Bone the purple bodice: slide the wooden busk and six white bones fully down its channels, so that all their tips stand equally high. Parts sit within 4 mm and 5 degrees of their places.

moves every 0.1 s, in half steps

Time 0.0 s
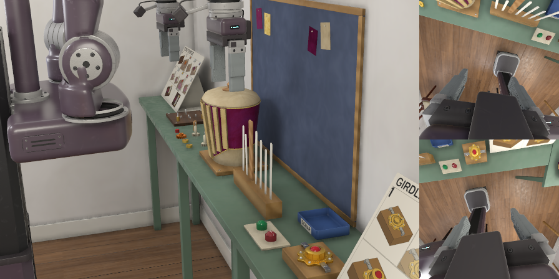C517 R507561537501600500532500405094e448466534 L466572687500600501532501405094e430473645

R499498498 L499498498
R499494498 L499492498
R499480498e500482500 L499478498e500482500
R497466500e500464500 L497464500e501464502
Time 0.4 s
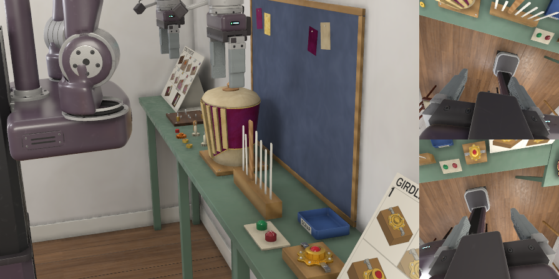C517 R507558537501600500532500405094e448465534 L467568687500600501532501405094e430472645

R497460500e503456500 L497460500e502458503
R497468500e503466500 L499468498e501468502
R499482498e500482500 L499482498e500482500
hold
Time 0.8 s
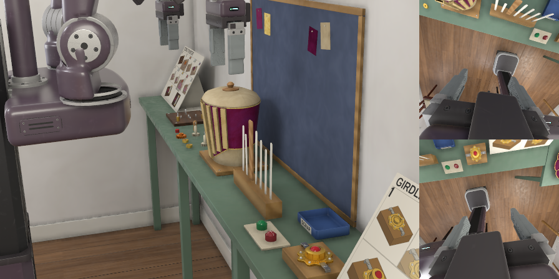C517 R506553537501600500532500405094e448457534 L466563687500600501532500405094e430465645

hold
hold
hold
B501502500
B503508498
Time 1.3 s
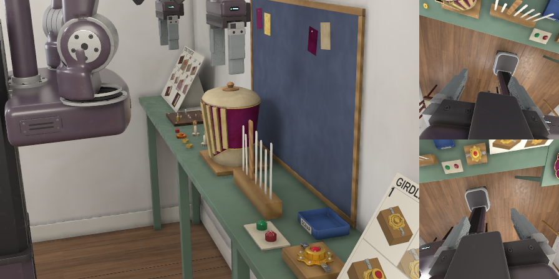C517 R507553537501600500532500405094e448458534 L466563687500600501532501405094e430465646

B506519496
B510530494
B513540493
B516548491
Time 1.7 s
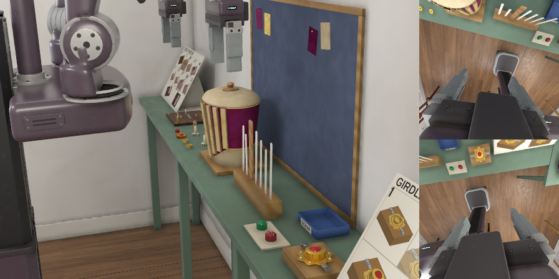C517 R506553547501600501530500405094e447458546 L468563698500600501530501405094e431465658

B518555490
B520560489
B521562488
B521562488
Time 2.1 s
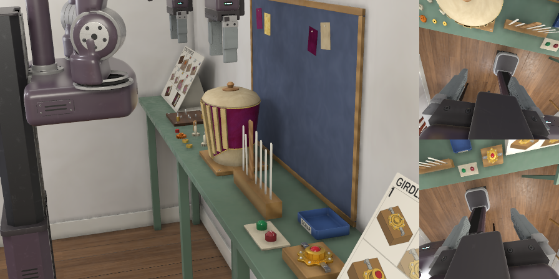C517 R505553572501600500527500404094e447458571 L473563723500600501527501404094e434465684

B521560488
B519556489
B517551490
B514543492
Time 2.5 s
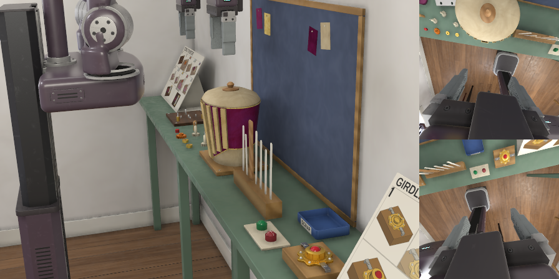C517 R506553595501600500524499403094e447458596 L478564748500600500524500403094e438465708

B511535494
B508523496
B504512497
hold
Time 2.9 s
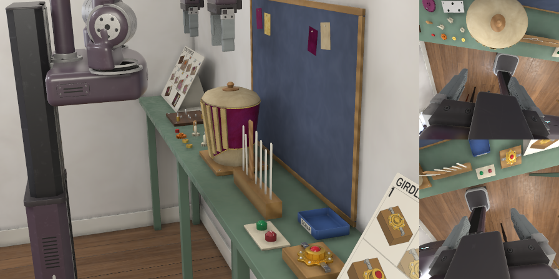C517 R506553605501600500522499403094e447458607 L480564759500600500522500403094e440465719

hold
hold
hold
hold
